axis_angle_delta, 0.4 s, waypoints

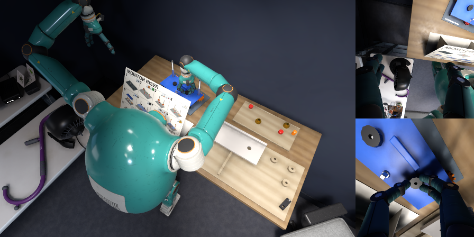R 501 10 909, 0 -1 -100, 60 -80 1, 16, tips 0 -17 144, 12 17 146, -12 16 145. L 332 410 1216, -1 -1 -100, 0 -100 1, 126, tips 0 75 145, 12 -74 147, -12 -74 147. Base. Camera -220 -358 1876, 46 28 -84, 48 -88 -3

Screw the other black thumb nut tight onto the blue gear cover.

right position: 0.2 0.0 0.1; rotation: 0.01 -0.01 -1.00 52.2; gripper: 0.2; thumb: 0.0 1.8 -0.8; index: 0.0 -1.5 -0.6; middle: 0.0 -1.4 -0.5
left position: 0.0 0.0 0.0
base: 0.0 0.0 0.0
